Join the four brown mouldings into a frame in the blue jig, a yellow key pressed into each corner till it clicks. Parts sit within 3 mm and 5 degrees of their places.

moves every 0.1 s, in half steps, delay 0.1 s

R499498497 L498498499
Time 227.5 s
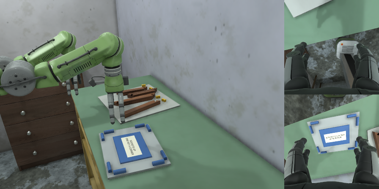C523 R471606462500600500488500599126t518426647i518574647m482574647r482426647e400559436 L405618554500600500512500401126t518574647i518426647m482426647r482574647e340576518

R499498497 B500501497
B501505490
B501510480
L498500499 B502514469
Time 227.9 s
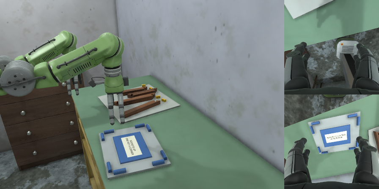C523 R471606460500600500490500600126t518426647i518574647m482574647r482426647e400559435 L407618553500600500510500400126t518574647i518426647m482426647r482574647e340576519

R497498503 B503519459
B504523450
B504527442
B505529434
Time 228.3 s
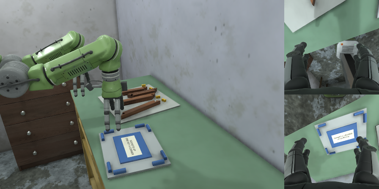C523 R470606448500600500503500600126t518426647i518574647m482574647r482426647e397559433 L419618549500600500497500400126t518574647i518426647m482426647r482574647e347576523

B506532428
B506535423
B506536421
B507537419
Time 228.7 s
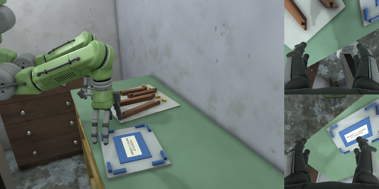C523 R466606429500600500524500597126t518426647i518574647m482574647r482426647e391559430 L437618538500600500476500403126t518574647i518426647m482426647r482574647e361576528

B507537418
B507537418
B507536420
B506535424
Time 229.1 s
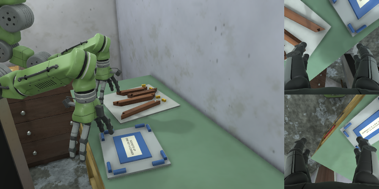C523 R456606409500600500547500588126t518426647i518574647m482574647r482426647e383559428 L454618523500600500453500412126t518574647i518426647m482426647r482574647e378576530

B505532429
B505529435
B505526442
B504523450
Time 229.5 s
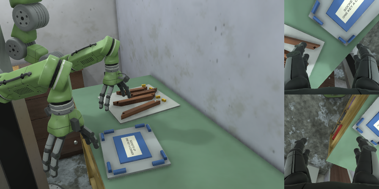C523 R444606395500600500564500577126t518426647i518574647m482574647r482426647e376559428 L465618506500600500436500423126t518574647i518426647m482426647r482574647e392576529

B503519459
B502514469
B501509479
B500504490
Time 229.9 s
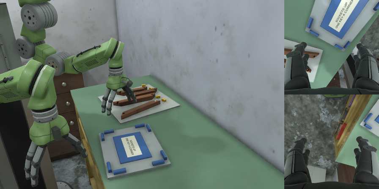C523 R436606387500600500572500569126t518426647i518574647m482574647r482426647e372559428 L470619495500600500428500431126t518574647i518426647m482426647r482574647e402576526

hold
hold
hold
hold
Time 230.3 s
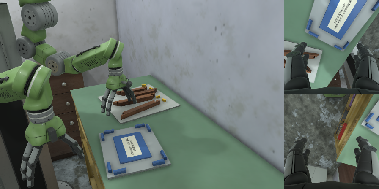C523 R435606387500600500573500569126t518426647i518574647m482574647r482426647e371559428 L470618495500600500427500431126t518574647i518426647m482426647r482574647e402576526

hold
L506504514500494500500t500496500i500504500m500504500r500496500
L514508528500486500500t500490500i500510500m500510500r500490500
L521512545500478500500t500488500i500512500m500512500r500488500
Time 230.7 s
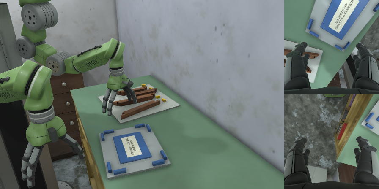C523 R435606387500600500573500569126t518426647i518574647m482574647r482426647e372559428 L471619497500600500429500429126t518571647i518429647m482429647r482571647e402576526

L525516559500474500500t500490500i500511500m500511500r500489500
L523522573501468498500t500493500i500511500m500511500r500489500
L522524581501464498500t500495500i500511500m500511500r500489500
L517524585501464498500t500495500i500511500m500511500r500489500
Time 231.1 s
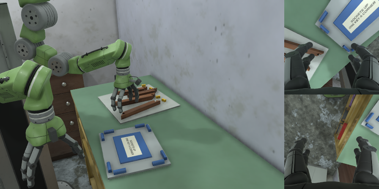C523 R435606387500600500573500569126t518426647i518574647m482574647r482426647e372559428 L476623510500600500446500416099t518558647i518444647m482444647r482556647e403577528

Re503496499 L510524587500464500500t500494500i500511500m500511500r500489500e499518515
L503524589500464500500t500493500i500511500m500511500r500489500
L499522588503464499500t500492500i500511500m500511500r500489500
L495524587503464499500t500491500i500512500m500512500r500488500
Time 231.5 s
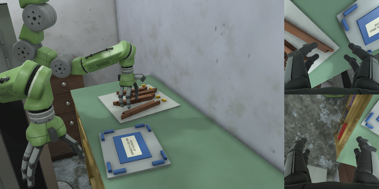C523 R435606387500600500573500569126t518426647i518574647m482574647r482426647e372559428 L479629528499600499470499405077t518550647i518457647m482457647r482543647e403580531

L491526587503462499500t500491500i500512500m500512500r500488500
L489524587501462498500t500491500i500505500m500505500r500495500
L487524586500464500500t500490500i500505500m500505500r500495500
L484522587502464501500t500489500
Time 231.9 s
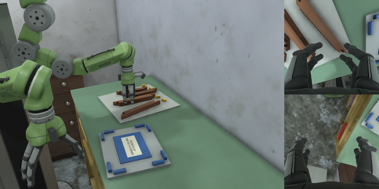C523 R435606387500600500573500569126t518426647i518574647m482574647r482426647e372558428 L477634547500600499497499400055t518539647i518468647m482468647r482532647e402582534

L483520585503464499500t500493499i500514497m500514497r500486497
L485512579503466499500t500498500i500501500m500501500r500499500
L487506573503470499500t500498500
L487510559502474501500i500495501m500495501r500505501
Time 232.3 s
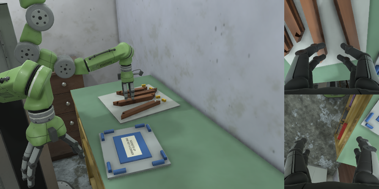C523 R435606387500600500573500569126t518426647i518574647m482574647r482426647e372558428 L475638564500600499523499403040t518531647i518475646m482475646r482525646e402583537

L490516545500480500500
L493516529500488500500
L494514517503494499500
Le502512501
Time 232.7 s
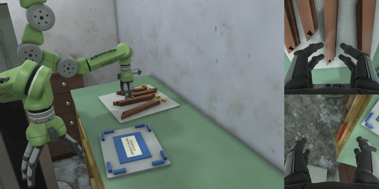C523 R435606387500600500573500569126t518426647i518574647m482574647r482426647e372558428 L473642573500600499535499406042t518529647i518471647m482471647r482529647e404584540

hold
L498498499500500500500
hold
hold
hold
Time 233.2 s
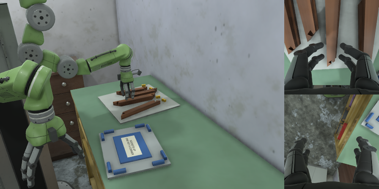C523 R435606387500600500573500569126t518426647i518574647m482574647r482426647e372558428 L473642574500600500536500407042t518529647i518471647m482471647r482529647e404585540

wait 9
L494496500
hold
hold
hold
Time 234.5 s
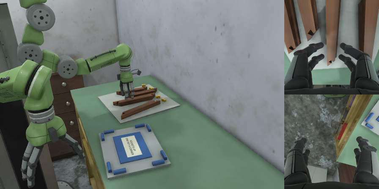C523 R435606387500600500573500569126t518426647i518574647m482574647r482426647e372558428 L473642573500600500535500406042t518529647i518471647m482471647r482529647e403584540

L497512503
L494524504500498500500
L495526503
L497522501t500497500i500503500m500503500r500497500
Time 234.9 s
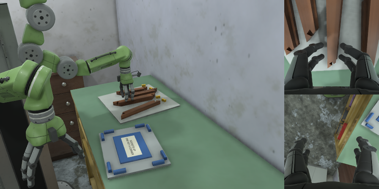C523 R435606387500600500573500569126t518426647i518574647m482574647r482426647e372558428 L472645574500600500536500407042t518529647i518471647m482471647r482529647e403585540

L496516499t500495500i500505500m500505500r500495500
L496510499t500495500i500505500m500505500r500495500
Lt500495500i500505500m500505500r500495500
Lt500495500i500505500m500505500r500495500
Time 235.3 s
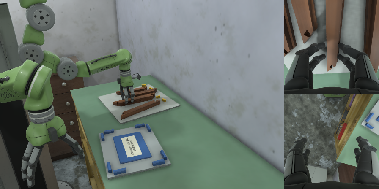C523 R435606387500600500573500569126t518426647i518574647m482574647r482426647e372558428 L472649574500600500536500407032t518524647i518476647m482476647r482524647e403587540

Lt500494499i500509498m500509498r500491498
Lt500483493i500525490m500525490r500476490
Lt500473487i500537480m500537480r500464480
Lt500477489i500532484m500532484r500468484
Lt500480491i500529486m500530486r500471487
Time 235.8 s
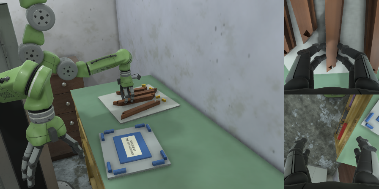C523 R435606387500600500573500569126t518426647i518574647m482574647r482426647e372558428 L472649574500600500536500407025t518520646i518480646m482480646r482520646e403587540

Li500528487m500529487r500472488
L497496501t500481492m500528487r500473488
L500490500
L502480501
L500466500
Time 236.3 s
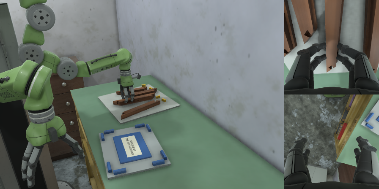C523 R435606387500600500573500569126t518426647i518574647m482574647r482426647e372558428 L472648574500600500536500407025t518520646i518480646m482480646r482520646e403587540

L499456497
Re503498499 L502454488501506498500e501492498
L504460476500514500500
L509474461500522500500
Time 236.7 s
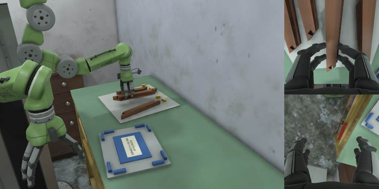C523 R435606387500600500573500569126t518426647i518574647m482574647r482426647e372558428 L473640572500600500533500406025t518520646i518480646m482480646r482520646e403584540

L515490448500528500500
L518498438498534499500
L518498432498538499500
L518498430498538499500
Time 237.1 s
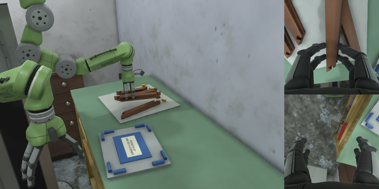C523 R435606387500600500573500569126t518426647i518574647m482574647r482426647e372558428 L477638561500600500512500401025t518520646i518480646m482480646r482520646e403584538

L519498428500538500500
L518498430500538500500
L518498430498540499500
L520496431499540497500
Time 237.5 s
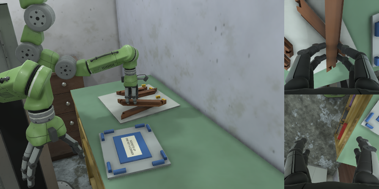C523 R435606387500600500573500569126t518426647i518574647m482574647r482426647e372558428 L481638546499600501484501401025t518520646i518480646m482480646r482520646e405584535

L518496430499538497500
L518498430498538499500
L518498430498538499500
L519498428498538499500
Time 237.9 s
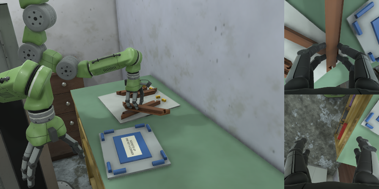C523 R435606387500600500573500569126t518426647i518574647m482574647r482426647e372558428 L486638529500600500453500412025t518520646i518480646m482480646r482520646e410583532

L518498430498538499500
L520496431498538499500
L520496431498538499500
L518496430499538497500
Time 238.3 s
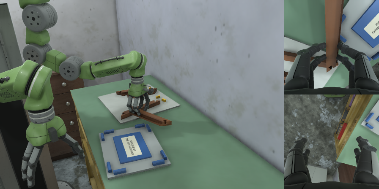C523 R435606387500600500573500569126t518426647i518574647m482574647r482426647e371558428 L491638516499600500433500426025t518520646i518480646m482480646r482520646e414583529

L518496430501538498500
L518496430500538500500
L518498430498538499500
L517498434498536499500
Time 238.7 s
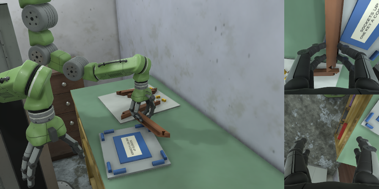C523 R435606387500600500573500569126t518426647i518574647m482574647r482426647e371558428 L496638499499600501413500451025t518520646i518480646m482480646r482520646e422581522

L515498442498532499500
L511502453498526499500
L507508465499520497500
L505510478499514497500
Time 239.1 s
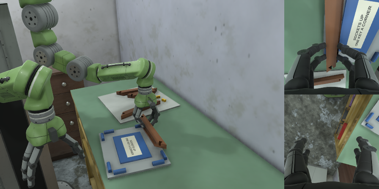C523 R435606387500600500573500569126t518426647i518574647m482574647r482426647e371558428 L499639489499600500405499468025t518520646i518480646m482480646r482520646e427580518

L500510487498508499500
L499504496
L498500499
hold
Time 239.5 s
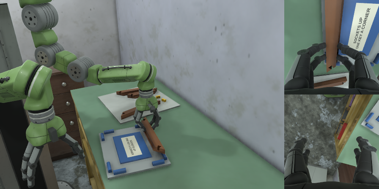C523 R435606387500600500573500569126t518426647i518574647m482574647r482426647e371558428 L500641487500600500404500473025t518520646i518480646m482480646r482520646e428580516

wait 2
L495508496501502498500
L492518491
L494524494
L497522497
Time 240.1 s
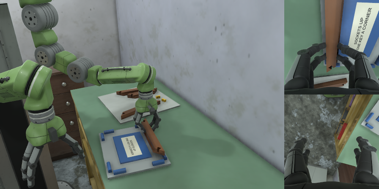C523 R435606387500600500573500569126t518426647i518574647m482574647r482426647e371558428 L499643486500600500404500473025t518520646i518480646m482480646r482520646e427581516

L496518501
L496514501498500499500
L497510501
L498506499t500485494i500522491m500522491r500479492
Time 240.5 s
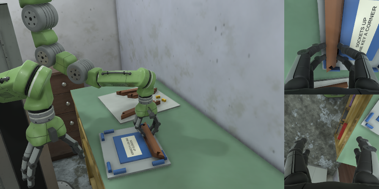C523 R435606387500600500573500569126t518426647i518574647m482574647r482426647e371558428 L499648486500600500404500473025t518520646i518480646m482480646r482520646e427583516

Lt500495499i500508498m500508498r500493498
Lt500501500i500499500m500499500r500501500
Lt500501500i500499500m500499500
Lt500501500i500498500m500499500r500501500
Lt500502500i500498500m500498500r500502500
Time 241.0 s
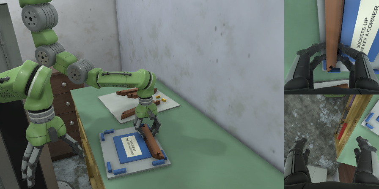C523 R435606387500600500573500569126t518426647i518574647m482574647r482426647e371558428 L499649485500600500404500473030t518523647i518477646m482477646r482523646e427583516

Lt500505500i500495500m500495500r500505500
Lt500505500i500495500m500494500r500505500
L497498501m500496500
hold
hold
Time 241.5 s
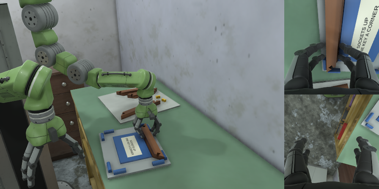C523 R435606387500600500573500569126t518426647i518574647m482574647r482426647e371558428 L499649486500600500404500473039t518528647i518473647m482472646r482527646e427583516

hold
L497490501
L497484501
L496476499
L496470501
